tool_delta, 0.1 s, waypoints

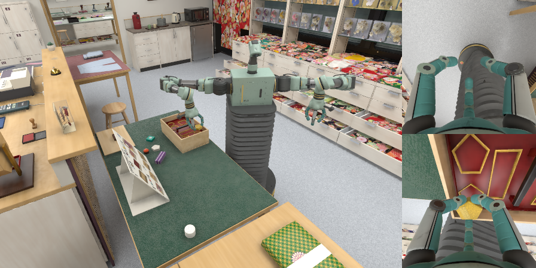R -78 845 1380, 13 99 -3, -1 3 100, 38, tips 0 -14 147, 12 6 148, -46 26 147. L 647 772 1290, 1 100 0, -46 0 -89, 50, tips 0 33 146, 28 -17 147, -29 -16 146. Base. Camera 972, -2 55 84, 100 4 0

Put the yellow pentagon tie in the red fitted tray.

R503502519500500500486t500504499i490497495m511494500 L500500500499499501501t500501500i500500500m499500500 B500500500
